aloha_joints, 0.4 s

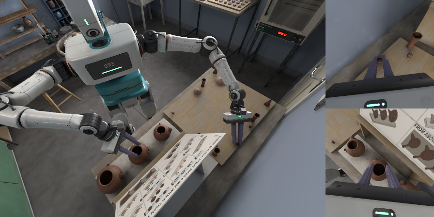R joints 112 30 -113 103 -80 50 13, 497 -25 160, 23 35 -91, 84 -54 0, 45. L joints 72 67 -94 67 -61 28 -38, 633 486 35, 67 -22 -71, -31 -95 0, 19. Torso joints 369. Base. Camera 766 70 836, -53 13 -84, 37 93 -9
[1.258, 1.173, -1.639, 1.167, -1.057, 0.493, -0.667, 0.15, 1.949, 0.516, -1.972, 1.806, -1.389, 0.881, 0.235, 0.35, 0.369, 0.000, 0.000, 0.000]

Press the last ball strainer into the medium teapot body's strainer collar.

[1.292, 1.184, -1.649, 1.189, -1.091, 0.510, -0.624, 0.00, 1.949, 0.516, -1.972, 1.806, -1.389, 0.881, 0.235, 0.35, 0.369, 0.000, 0.000, 0.000]
